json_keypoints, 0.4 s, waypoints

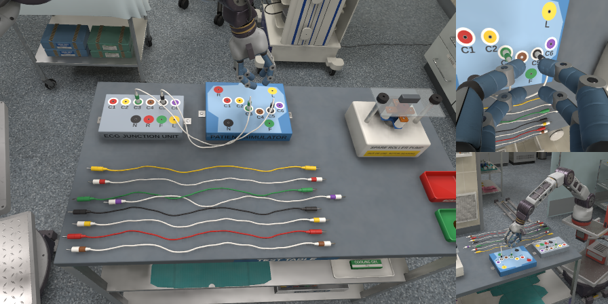R 1052 -16 156, 31 -18 -93, 92 -19 34, 13, tips 18 -14 147, 18 15 147, -18 15 147, -18 -15 146. Base. Camera 705 -570 767, 25 49 -84, 93 -35 8
{"arm": {"points": [1015.2, 6.6, 268.1, 1037.2, -12.3, 150.5, 1067.4, -18.7, 161.7], "thumb": [18.4, -14.3, 146.7], "index": [18.4, 14.6, 147.0], "middle": [-18.4, 14.9, 146.9], "ring": [-18.4, -14.7, 146.5]}, "base": [0.0, 0.0, 0.000]}

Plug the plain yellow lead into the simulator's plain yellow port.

{"arm": {"points": [1010.3, -57.8, 267.2, 1058.0, -61.3, 155.9, 1081.4, -78.6, 171.4], "thumb": [18.4, -13.9, 146.6], "index": [18.4, 14.7, 146.9], "middle": [-18.4, 14.8, 147.0], "ring": [-18.4, -15.4, 146.6]}}
